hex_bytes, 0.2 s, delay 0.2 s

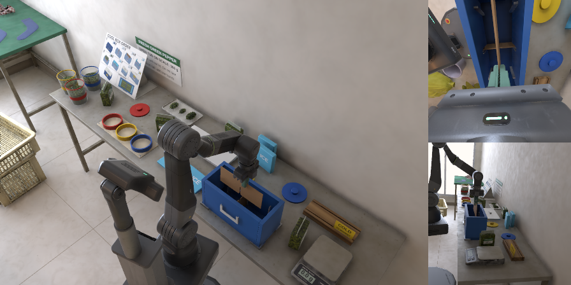R 125 1215 956, 0 100 0, 67 0 74, 2. Base. Camera 2261, 0 71 70, 100 0 0

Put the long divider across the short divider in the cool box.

80B7FD8E9800800800FEE800800800
